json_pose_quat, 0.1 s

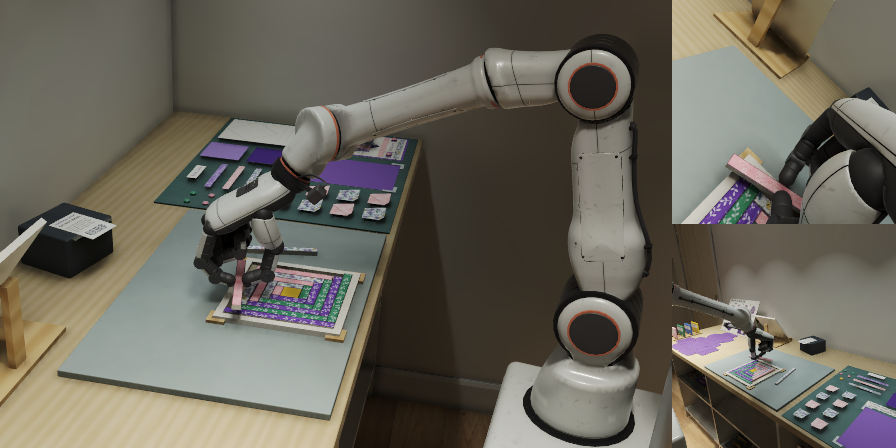R 622 47 49, -1 1 -100, 93 36 -1, 1, tips 24 49 155, 26 79 156, 9 64 89, -14 60 80, -31 59 73. Base. Camera 101 1226 782, 26 -86 -43, -95 -32 6
{"arm": {"position": [0.622, 0.047, 0.049], "rotation": [0.008, -0.566, -0.825, -0.003], "gripper": 0.001, "thumb": [0.024, 0.049, 0.155], "index": [0.026, 0.079, 0.156], "middle": [0.009, 0.064, 0.089], "ring": [-0.014, 0.060, 0.080], "little": [-0.031, 0.059, 0.073]}, "base": [0.000, 0.000, 0.000]}

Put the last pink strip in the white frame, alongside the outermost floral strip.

{"arm": {"position": [0.634, 0.015, 0.041], "rotation": [0.001, -0.642, -0.766, 0.003], "gripper": 0.000, "thumb": [0.025, 0.056, 0.152], "index": [0.027, 0.074, 0.154], "middle": [0.009, 0.063, 0.089], "little": [-0.030, 0.059, 0.073]}}
